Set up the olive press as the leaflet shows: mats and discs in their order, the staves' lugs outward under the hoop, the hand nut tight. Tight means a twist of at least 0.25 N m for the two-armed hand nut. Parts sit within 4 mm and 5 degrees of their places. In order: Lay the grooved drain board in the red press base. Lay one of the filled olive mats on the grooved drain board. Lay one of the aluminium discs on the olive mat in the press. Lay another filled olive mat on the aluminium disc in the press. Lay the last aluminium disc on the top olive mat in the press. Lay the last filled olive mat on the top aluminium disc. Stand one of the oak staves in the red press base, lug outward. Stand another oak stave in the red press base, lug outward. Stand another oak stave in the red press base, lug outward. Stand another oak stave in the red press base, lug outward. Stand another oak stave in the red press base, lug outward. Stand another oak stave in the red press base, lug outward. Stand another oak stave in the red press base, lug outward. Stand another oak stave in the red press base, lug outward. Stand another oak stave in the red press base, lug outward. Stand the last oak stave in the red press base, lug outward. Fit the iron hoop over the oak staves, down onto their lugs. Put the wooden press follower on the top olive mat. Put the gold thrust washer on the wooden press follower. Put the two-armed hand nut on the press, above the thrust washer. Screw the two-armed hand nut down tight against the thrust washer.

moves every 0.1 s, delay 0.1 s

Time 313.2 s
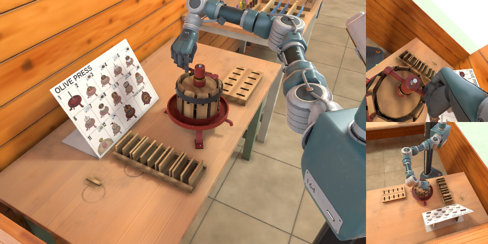C542 R503649489500600500451500413000t521544580i517550625m506543574r490540566l477539560e579607468

R533499518i501496499
R537499507i500497499
R538500496i499501500
R534500484i500498499e535493492
R528499475i500501500
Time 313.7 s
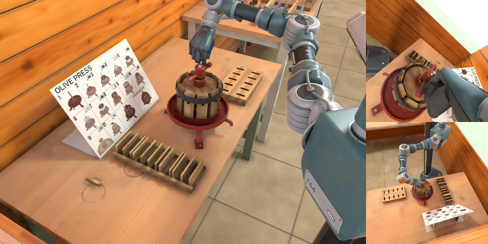C542 R522649490499600500451500413000t521544580i517547624m506543574r490540566l477539560e594605465

R518500467i500498500
R508501463i499502501m500501500
R496501462
R486500465i500499499
R475500471
